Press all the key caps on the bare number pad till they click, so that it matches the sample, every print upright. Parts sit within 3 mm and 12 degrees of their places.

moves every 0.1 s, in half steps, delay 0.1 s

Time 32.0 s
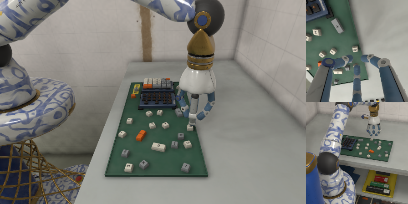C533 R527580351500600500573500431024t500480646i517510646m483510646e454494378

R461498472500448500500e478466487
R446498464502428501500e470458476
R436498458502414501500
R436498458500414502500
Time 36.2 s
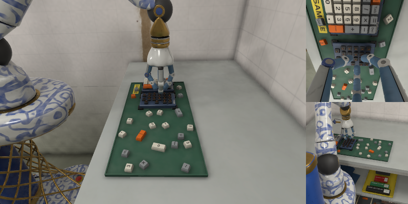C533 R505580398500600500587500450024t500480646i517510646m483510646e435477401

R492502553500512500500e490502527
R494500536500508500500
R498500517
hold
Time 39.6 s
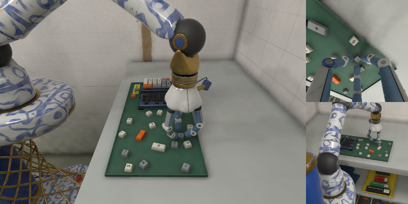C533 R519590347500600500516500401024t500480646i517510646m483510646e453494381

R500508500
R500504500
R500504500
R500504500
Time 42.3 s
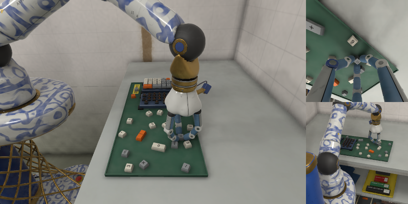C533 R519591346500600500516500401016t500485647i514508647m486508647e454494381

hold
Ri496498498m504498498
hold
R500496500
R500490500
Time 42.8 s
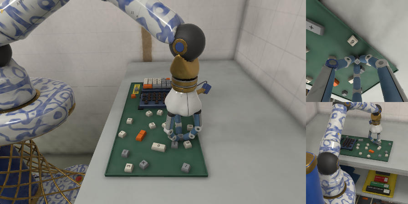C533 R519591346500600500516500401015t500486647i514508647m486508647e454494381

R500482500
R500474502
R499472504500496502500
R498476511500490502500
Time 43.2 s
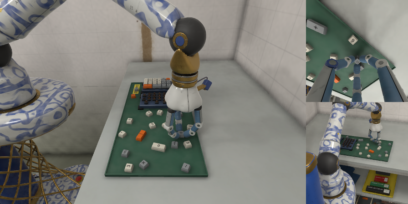C533 R519587346500600500516500401015t500486647i514508647m486508647e452492381

R499482523500476500500
R497490538500460500500
R495496555500442502500
R493498567500428502500
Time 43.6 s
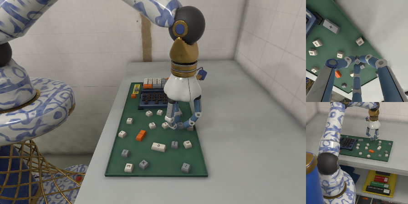C533 R519584352500600499539500408015t500486647i514508647m486508647e450488384

R491500574500420502500
R494500578500418502500
R494500578502416501500
R492500578502416501500
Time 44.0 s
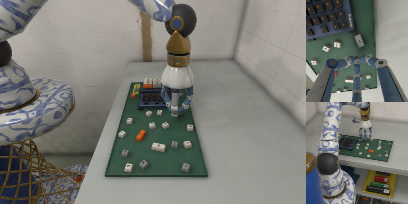C533 R517584369500600499585500447015t500486647i514508647m486508647e446484388

R491500576500420502500
R494500571500424502500
R496502559500436502500
R496500544502452501500
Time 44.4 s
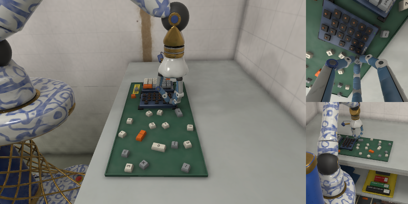C533 R516584385500600499600500504015t500486647i514508647m486508647e444482391

R496500528502470501500
R497500513500484500500
R499502506
R500502502
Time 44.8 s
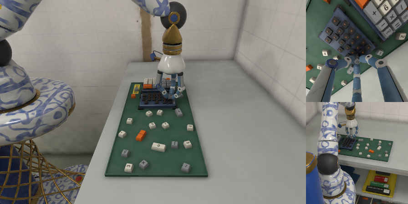C533 R515584391500600499597501525015t500486647i514508647m486508647e443482391

Re499502506
hold
hold
hold
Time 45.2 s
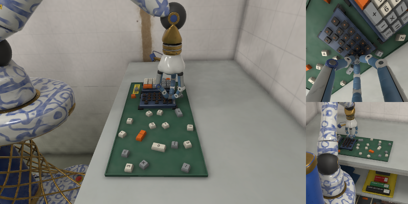C533 R515584391500600499597501525015t500486647i514508647m486508647e443482392

R498502500500502500500
R497504503
R499506502500502500500
R500506500
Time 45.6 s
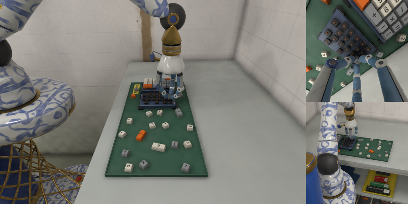C533 R514585391499600499597501523015t500486646i514508647m487508647e443483392

hold
hold
Rt500501499i498499499m502499499
Rt500499500i499500500m500500501
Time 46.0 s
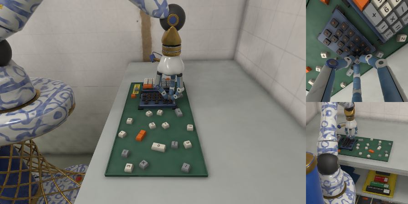C533 R515585391500600499597501523015t500486646i514508647m487507646e444483392

Ri501500500m499501500
Rt500498500i501501500m498501500
Rt500498500i502501500m498501500
Rt500497500i502502500m497502500
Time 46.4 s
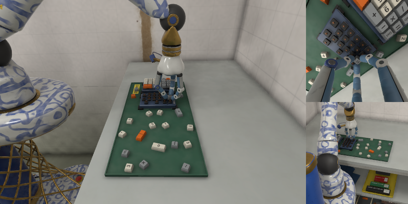C533 R515585391500600499597501523018t500484646i515508646m485508647e444483392

Ri503502500m498501500
Rm499500500
R500496500
R500490500i502501500
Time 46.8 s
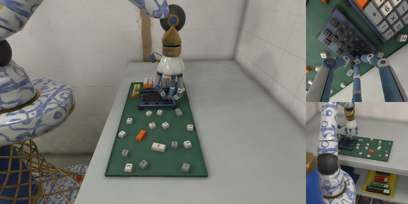C533 R515585391499600499597501523023t500481647i518510646m483509647e444483392

R500486500i501500500
R500486500t500499500i499500500
R500488500m500501500
hold
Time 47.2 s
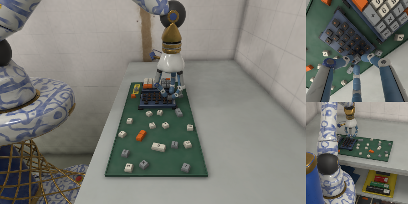C533 R515582391500600499597500523023t500481647i518510646m483509647e443482392

hold
hold
Rt500505500i496498500m504497500
R499502502
Rt500505500i496497500m504497500
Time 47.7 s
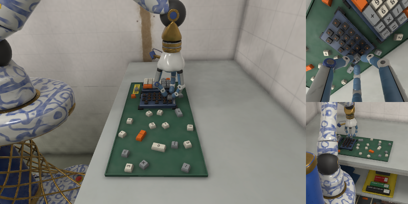C533 R515582391500600499597501523017t500484647i515509647m486508647e443482392

Rt500505500i496497500m505497500
Rt500505500i496497500m505498500
R500498500t500505500i496498500m505498500
Rt500505500i495498500m505497500
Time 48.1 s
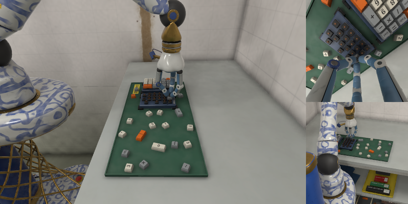C533 R515583391500600499597501523006t500490647i511506647m491505647e443482392

Rt500505500i495498500m505497500
Rt500505500i495497500m505497500
Rt500502500m502499499
Rt500505498i494496497m507496496
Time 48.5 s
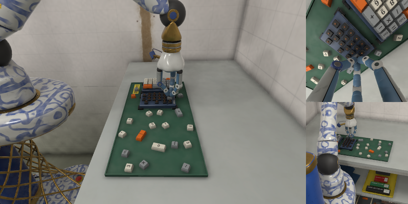C533 R515582391500600499597501523000t500493648i507505648m493504648e443481392

Rt500506497m507495496
Ri494496496m508495496
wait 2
R500502500
R500504500
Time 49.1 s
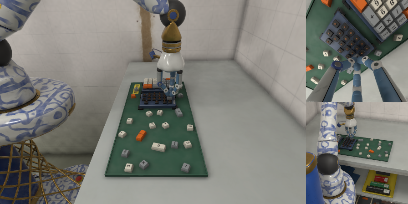C533 R515582391500600499597501523000t500493648i507504647m494504648e443482392

R500500500t500505497m507496496
Ri494497497
hold
hold
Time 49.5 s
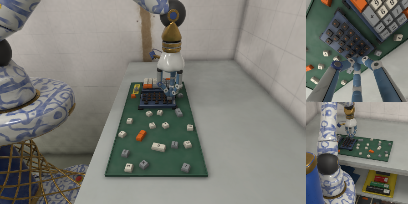C533 R515582391500600499597501523000t500493647i507504647m494504648e443482392

hold
Rm506497497
hold
Rt500504498
R498502500502500500500
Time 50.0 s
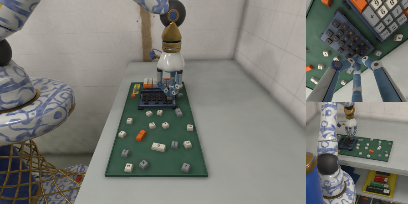C533 R515582391500600499597501523000t500493647i507504647m494504648e443482392

R498504500502496500500i495497497
R500504500500490500500
R500504500500486500500
R498504500500486500500m505498497
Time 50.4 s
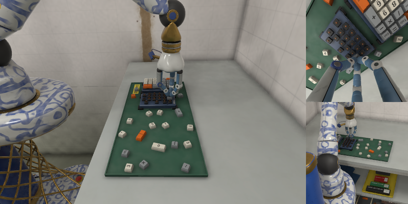C533 R515583391500600500596500529000t500493647i507504647m494504648e443481391

R498506500500490500500t500507496i491495495m509496495
R500510502t500511494i486492492m514492491
R500514502t500513493i485491490m516491490
R500516500
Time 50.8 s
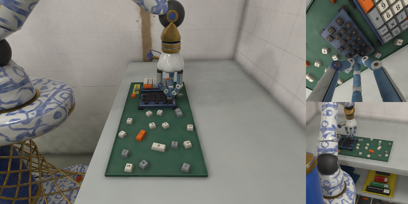C533 R515583391501600500594499533000t500494647i506503647m495503647e443481391

R498518500
R498516500
Rm516490490
hold
Rt500513494
R498510500t500508495i490494493m511493492
R498500500t500495499i502501498m498501498
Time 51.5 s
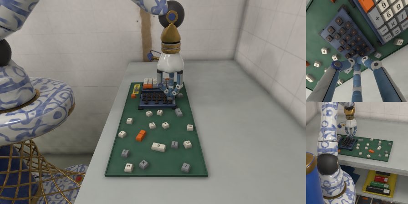C533 R515583391501600500594499533000t500494647i506504647m495504647e443481391

R497494497500500502500t500486500i514508500m485508500
R493490489t500482500i516510500m483509500
R482492469500504500500t500485501
R470496445500508500500
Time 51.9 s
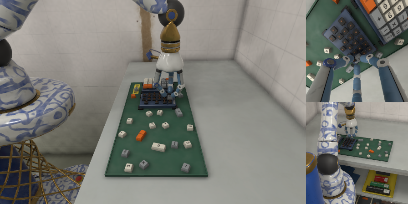C533 R513582388500600500595500532030t500477647i520512646m480511646e441479390

R458498420500512500500
R446498402500514500500
R442500395500514502500
R441500393500516502500
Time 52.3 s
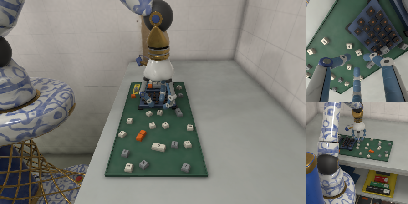C533 R502582368500600500597500523037t500474647i523514646m477513646e435473381

R449502405500514502500
R455504424500512500500
R472512451
R485522473499504502500
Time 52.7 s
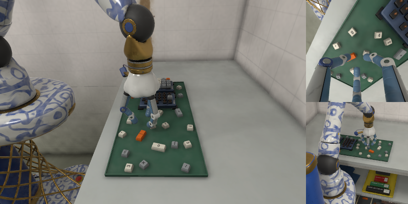C533 R493583351501600501599499515037t500474647i523514646m477513646e432470374

R495524489
R499518496
R500510500
R500504500
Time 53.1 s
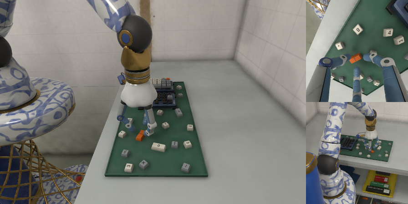C533 R492587350500600500599500513037t500474647i523514646m477513646e434472373

hold
hold
R500510500t500502499m501500500
R500520500t500506499i497498500m504498500
R500518500
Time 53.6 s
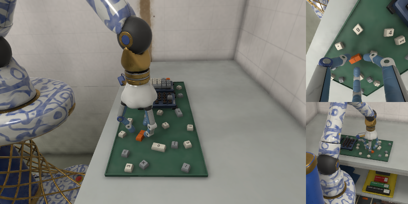C533 R492589349500600500599500513036t500475647i523514646m478513646e435473373

R500510500t500504500i497498500m504498500
Rt500504500i497498500m504498500
Ri497498500m504498500
R500500502t500504500i497498500m504498500
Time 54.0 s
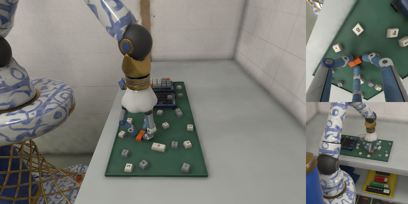C533 R492591349500600500599500513025t500481646i519511646m482510647e436473373

Rt500504500i496498500m504497500
R500500500t500504500i496498500m504497500
Rt500499500i496498500m500499500
Ri496498500
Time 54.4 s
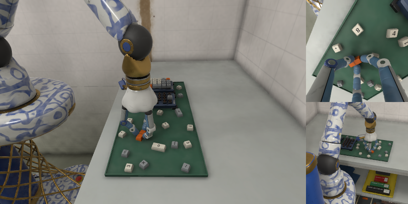C533 R492591350500600500599500513017t500485647i515509646m486509647e436473373

Rt500502499i499499499m503498498
Rt500505499i497498498m506496498
Rm506497498
Ri497498498
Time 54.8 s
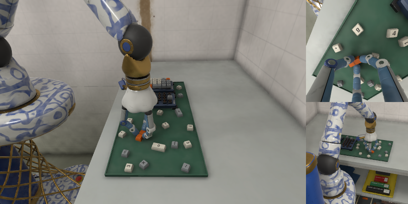C533 R492591350500600500599500513015t500485647i514508646m486508647e436473373

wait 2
R500496500
R500492500
R500484500
R500474500
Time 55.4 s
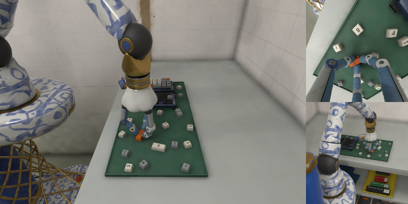C533 R492590350500600500599500513015t500485647i514508646m486508647e435473373

R501472504500502500500
R500476508500508500500i497499499m505496497
R503482522500520500500
R503488538500534500500
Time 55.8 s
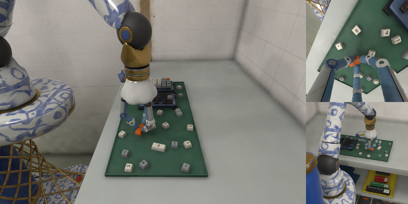C533 R492584351500600500600500509015t500485647i514508646m487508647e432470375

R505494556500550500500
R506498568500564500500
R506500579500574500500e498504560
R507500583500576498500
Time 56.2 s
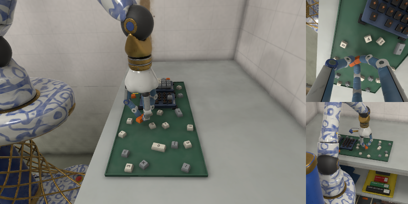C533 R493583364500600500595500468015t500485647i514508646m487508647e432470385

R507500581500574498500
R506500575500570500500
R504498561500558500500
R505498546500544500500
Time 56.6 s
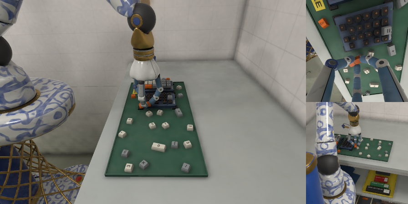C533 R494583381500600500564500423015t500485647i514508646m487508647e430472397

R503500528500526500500
R501502514502512500500
R501502506502506500500
R500502502
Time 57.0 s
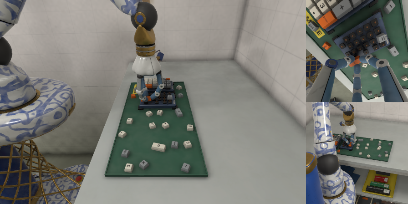C533 R495583387500600501549501413015t500485647i514508646m487508647e430472399

hold
hold
hold
R498502500
R498506500
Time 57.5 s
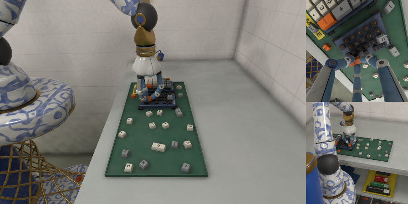C533 R495584387500600501549501413015t500485647i514508646m487508647e430473399

R500508500
R500506500
hold
hold
